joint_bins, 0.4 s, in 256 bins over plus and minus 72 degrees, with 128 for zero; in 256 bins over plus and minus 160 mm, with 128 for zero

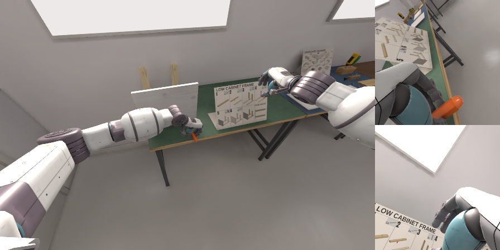R joints 63 70 -54 118 25 -50 62, 739 -357 1181, 52 0 -85, 85 0 52, 41, tips 21 27 153, 33 88 154, 9 89 154. L joints 68 32 -80 91 56 -45 -6, 706 -16 855, 16 7 -98, -45 89 0, 18, tips 22 -37 153, 33 -75 154, 9 -76 154. Torso joints 555. Base. Head 2 46. Camera 127 3 1536, 70 3 -72, 4 -100 0

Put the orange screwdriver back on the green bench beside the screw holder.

128 128 128 128 128 128 128 87 128 128 128 128 128 128 128 128 128 121 134 140 152 88 109 177 6 128 128 128 128 128 128 128 128 128 128 128 128 128 128 128
